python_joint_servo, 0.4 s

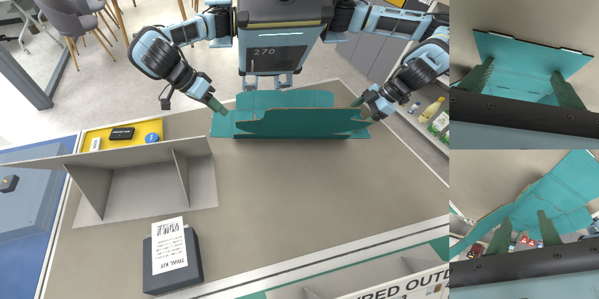R joints 130 46 -79 77 -57 88 -98, 583 -221 164, -4 59 -81, -73 -57 -37, 41. L joints 124 65 -93 109 -66 69 -54, 482 245 18, -2 -51 -86, 100 -4 0, 89. Torso joints 324. Base. Camera 1064 -154 587, -61 -8 -78, -5 100 -7
right.servo_j([2.264, 0.802, -1.383, 1.341, -0.997, 1.544, -1.705])
right.gripper.move(0.041)
left.servo_j([2.156, 1.136, -1.623, 1.899, -1.153, 1.196, -0.937])
left.gripper.move(0.089)
torso.move(0.324)
base.move(0.000, 0.000, 0.000)

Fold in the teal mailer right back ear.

right.servo_j([2.098, 0.840, -1.364, 1.348, -0.996, 1.380, -1.771])
right.gripper.move(0.000)
left.servo_j([2.140, 1.130, -1.639, 1.897, -1.174, 1.178, -0.926])
